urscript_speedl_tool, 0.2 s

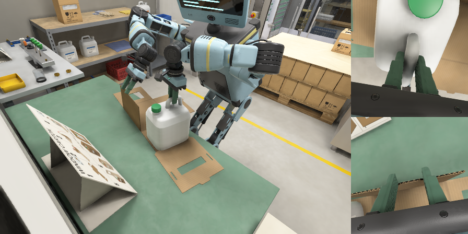R -226 532 870, -52 78 -34, -54 0 84, 39. L 10 485 724, -2 100 -2, -54 0 84, 18. Base. Camera 1503, 3 63 78, 100 -4 0

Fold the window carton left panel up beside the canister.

speedl(in_tool([0.001, 0.002, 0.001, 0.00, 0.00, 0.00]), a=5) # right
rq_move(255) # right
speedl(in_tool([0.000, 0.000, 0.000, 0.00, 0.00, 0.00]), a=5) # left
rq_move(255) # left
set_base([0.000, 0.000, 0.00])
